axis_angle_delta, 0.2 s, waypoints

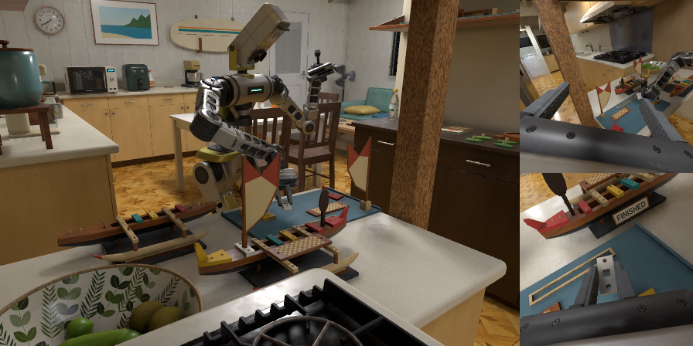R 458 -328 825, 59 -57 -58, -70 -72 -1, 25. L 311 239 1211, 57 -82 -7, -77 -50 -38, 110. Base. Camera 1042 -1322 1276, -54 79 -29, 82 57 0

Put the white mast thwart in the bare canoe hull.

right position: -3.4 -5.0 7.2; rotation: -0.90 0.23 -0.38 0.5; gripper: 0.0
left position: 0.0 -0.1 0.0
base: 0.0 0.0 0.0
